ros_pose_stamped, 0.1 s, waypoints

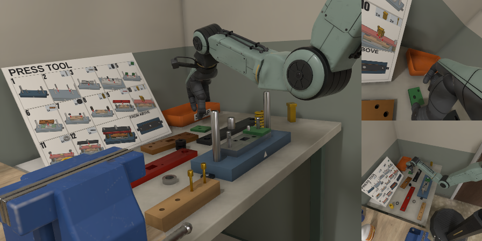R 668 328 61, 0 1 -100, 99 15 1, 36, tips 21 17 141, 21 91 133, 7 52 90, -13 48 80. Base. Camera -389 382 306, 97 0 -24, -2 -100 -8
pose: {position: {x: 0.6684, y: 0.3283, z: 0.0613}, orientation: {x: -0.652, y: -0.758, z: -0.004, w: 0.000}}
gripper: {position: 0.0357}
thumb: {thumb_x: 0.0208, thumb_y: 0.0168, thumb_z: 0.1406}
index: {index_x: 0.0214, index_y: 0.0908, index_z: 0.1328}
middle: {middle_x: 0.0074, middle_y: 0.0525, middle_z: 0.0902}
ring: {ring_x: -0.0132, ring_y: 0.0484, ring_z: 0.0798}
base: {forward: 0.0000, left: 0.0000, turn_left: 0.000}

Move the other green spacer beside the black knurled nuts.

pose: {position: {x: 0.6724, y: 0.3260, z: 0.0599}, orientation: {x: -0.732, y: -0.681, z: -0.002, w: -0.003}}
gripper: {position: 0.0335}
thumb: {thumb_x: 0.0206, thumb_y: 0.0192, thumb_z: 0.1350}
index: {index_x: 0.0215, index_y: 0.0903, index_z: 0.1311}
middle: {middle_x: 0.0074, middle_y: 0.0525, middle_z: 0.0891}
ring: {ring_x: -0.0134, ring_y: 0.0485, ring_z: 0.0793}
base: {forward: -0.0005, left: 0.0000, turn_left: 0.000}
